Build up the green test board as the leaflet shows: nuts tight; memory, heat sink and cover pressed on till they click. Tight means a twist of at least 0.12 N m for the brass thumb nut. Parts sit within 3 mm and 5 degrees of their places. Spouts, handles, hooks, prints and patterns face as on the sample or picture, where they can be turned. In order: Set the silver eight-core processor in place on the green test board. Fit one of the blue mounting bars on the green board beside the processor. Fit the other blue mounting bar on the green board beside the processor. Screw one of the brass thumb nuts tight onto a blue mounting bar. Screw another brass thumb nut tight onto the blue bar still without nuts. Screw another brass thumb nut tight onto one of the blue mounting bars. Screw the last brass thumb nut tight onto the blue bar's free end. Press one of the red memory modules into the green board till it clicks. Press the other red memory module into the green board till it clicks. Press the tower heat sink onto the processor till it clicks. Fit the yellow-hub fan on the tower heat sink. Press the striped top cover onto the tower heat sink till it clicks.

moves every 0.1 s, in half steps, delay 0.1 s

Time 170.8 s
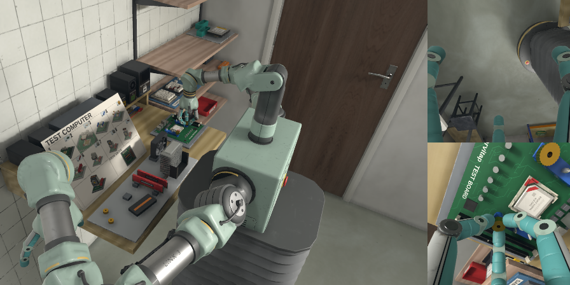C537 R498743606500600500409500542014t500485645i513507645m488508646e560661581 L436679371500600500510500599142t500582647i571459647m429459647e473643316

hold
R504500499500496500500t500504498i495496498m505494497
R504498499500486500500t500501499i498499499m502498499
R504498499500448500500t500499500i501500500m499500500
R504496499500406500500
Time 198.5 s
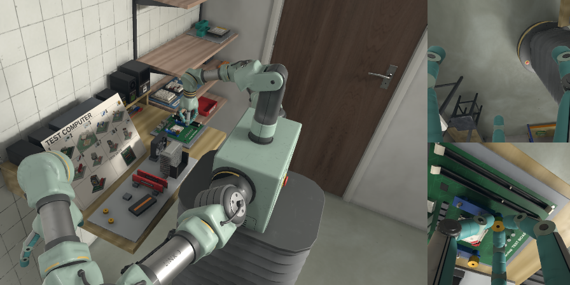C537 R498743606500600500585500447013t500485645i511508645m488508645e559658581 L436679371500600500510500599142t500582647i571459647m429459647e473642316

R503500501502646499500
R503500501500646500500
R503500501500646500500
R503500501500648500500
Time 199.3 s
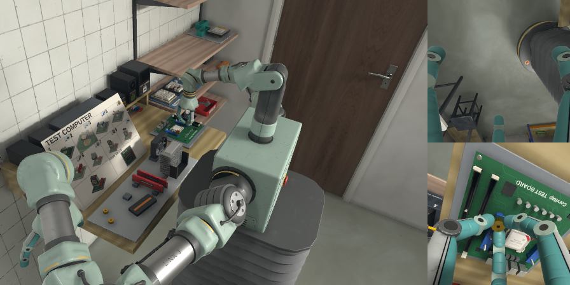C537 R498744606500600500432500426013t500485645i511509645m487508645e560660581 L436679371500600500510500599142t500582647i571459647m429459647e473642315

R504498500500646500500
R504500500500646500500
R504500500500646500500
R504500500500622500500
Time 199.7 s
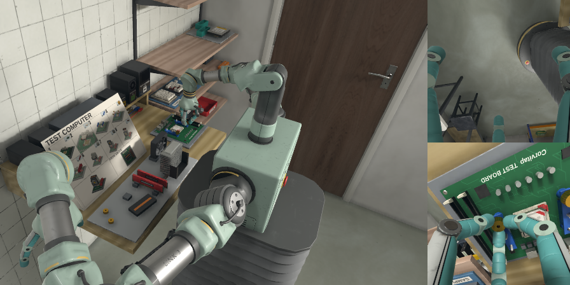C537 R498744606500600500401500489014t500485645i511509645m487508645e560660581 L436679371500600500510500599142t500582647i571459647m429459647e473642315

R504500500500580500500
hold
hold
hold
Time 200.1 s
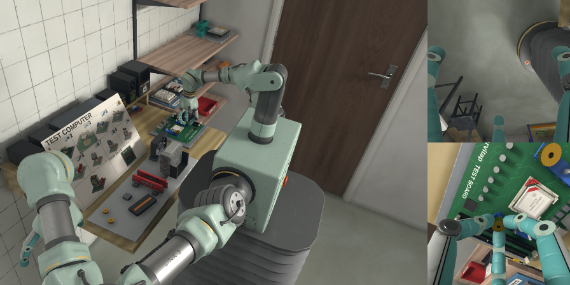C537 R498744606500600500409500542013t500485645i511509645m488508645e560662581 L436679371500600500510500599142t500582647i571459647m429459647e473642315

hold
R502498499500500500500
hold
hold
hold
R502498499500500500500
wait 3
Rt500506498i495495497
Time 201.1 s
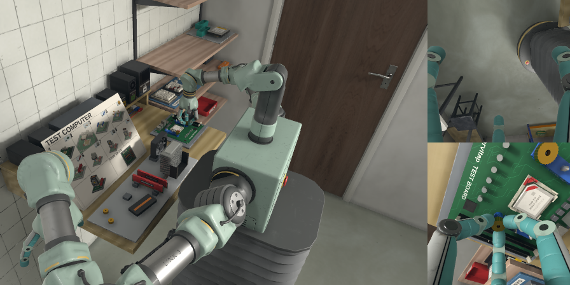C537 R498744606500600500410500543013t500485645i511509645m488508645e560662581 L436679371500600500510500599142t500582647i571459647m429459647e473642315

R504498499500496500500t500503499i498498499m503497498
R504500499500484500500t500500499i500501500m499500500
R504498500500446500500t500500499i499500500m500500501
R504498500500406500500i499499500m501500500
R504496500500374500500t500501500
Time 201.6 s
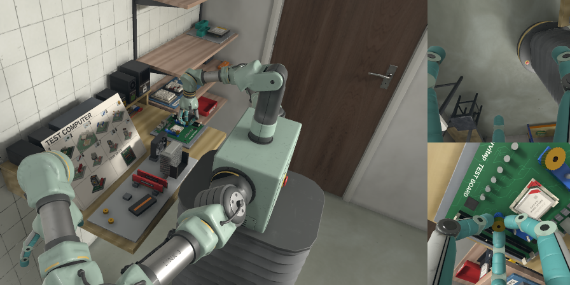C537 R498743606500600500402500521016t500484645i512511645m487508645e560661581 L436679371500600500510500599142t500582647i571459647m429459647e473642315

R504496499500360500500
R504496499500356500500m501499499
R502496499500354500500i499497499
R502496499500354500500
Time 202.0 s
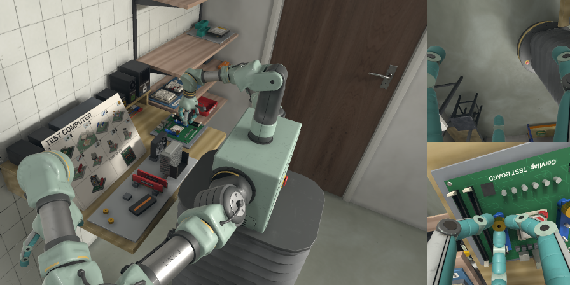C537 R498743607500600500411500454016t500484645i512511646m486509645e560661581 L436679371500600500510500599142t500582647i571459647m429459647e473642315

R502496499500354500500i499496498m502498499e489490500
R502496499500354500500
R502496499500354500500
R502496499500354500500t500501500i499495499m503498499
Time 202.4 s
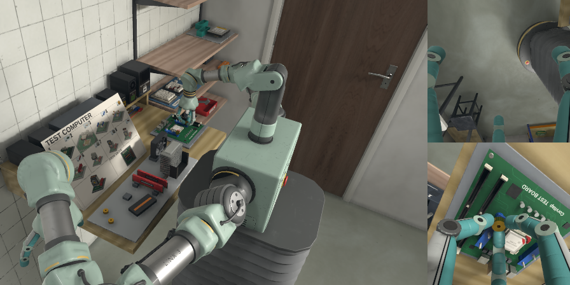C537 R498743606500600500473500404016t500484645i512510645m486508645e560660581 L436679371500600500510500599142t500582647i571459647m429459647e473642315

R502496499500352500500
R502496499500352500500
R502498499501352502500m504498498
R503498501501354502500t500502499
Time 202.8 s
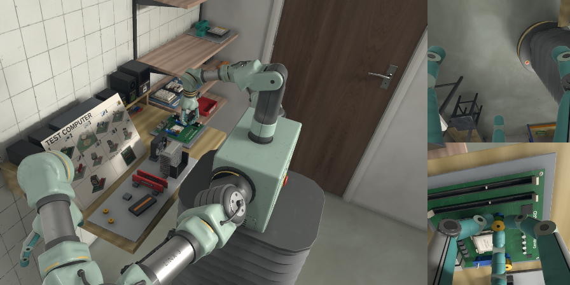C537 R498743606500600500561500421015t500484646i512509645m487508645e559659581 L436679371500600500510500599142t500582647i571459647m429459647e473642315

R503498501500354500500i498496498e489490500
R502496499500354500500
R502496499500354500500t500503499i498496498m504499498
R502496499500354500500
